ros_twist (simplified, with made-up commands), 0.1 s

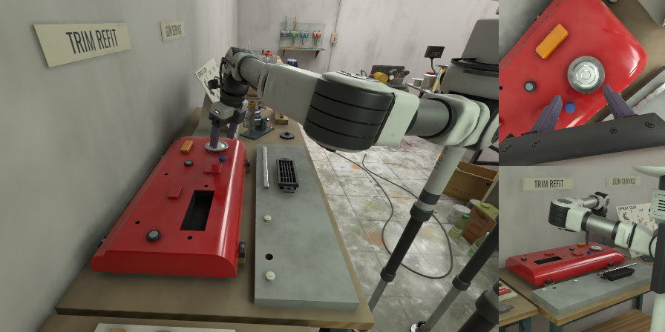R 770 -154 968, 24 -12 -96, -46 -89 -1, 72. Base. Camera 643 512 1275, 6 -86 -51, -100 -8 3

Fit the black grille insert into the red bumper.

twist: {linear: {x: -0.123, y: 0.024, z: 0.000}, angular: {x: 0.10, y: 0.14, z: -0.67}}
gripper: {position: 0.072}
cmd_vel: {linear: {x: 0.000, y: 0.000}, angular: {z: 0.00}}
